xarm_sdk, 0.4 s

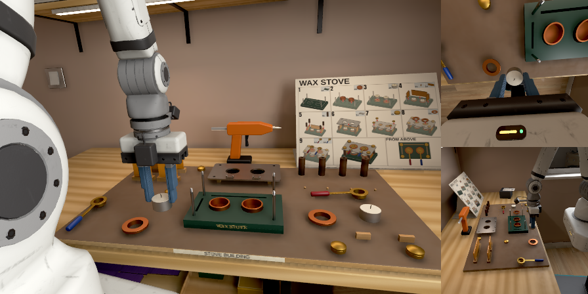R 379 67 95, 0 0 -100, 14 -99 0, 37. Base. Camera -13 -204 329, 90 33 -30, 32 -94 -6
arm.set_servo_cartesian([378.6, 67.1, 95.3, -179.8, -0.2, 8.2])
arm.set_gripper_position(284)
base.move(0.0, 0.0, 0.0)

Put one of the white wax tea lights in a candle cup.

arm.set_servo_cartesian([426.0, 23.8, 140.5, -179.8, -0.1, 8.2])
arm.set_gripper_position(261)
base.move(0.2, 0.0, 0.0)
